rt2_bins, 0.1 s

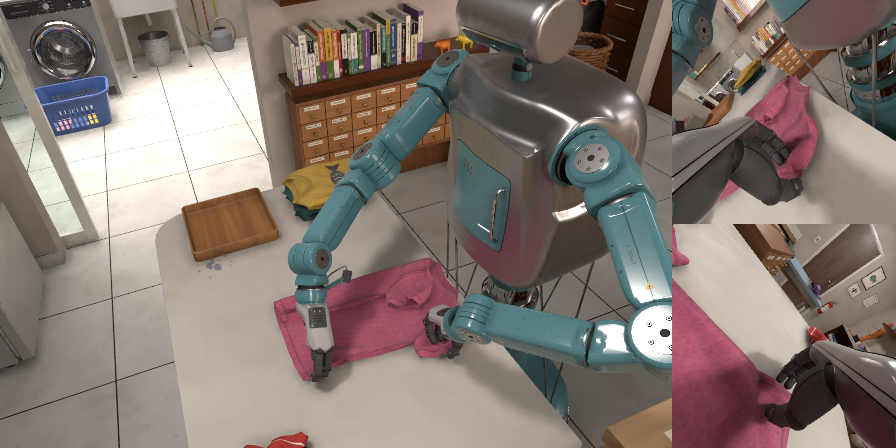R 577 132 16, 20 1 -98, 14 99 3, 33, tips 15 23 124, 21 70 125, 4 71 125. L 315 192 16, 0 0 -100, -7 100 0, 31, tips 15 -25 124, 21 -70 125, 4 -71 125. Base. Camera 716 799 899, -23 -76 -61, -94 34 -7

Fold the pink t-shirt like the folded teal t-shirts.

0 128 128 128 128 128 128 244 129 137 126 127 122 126 128 125 127 128 127 128 128 128 128 176 128 125 127 128 130 127 128 129 128 128 128 128
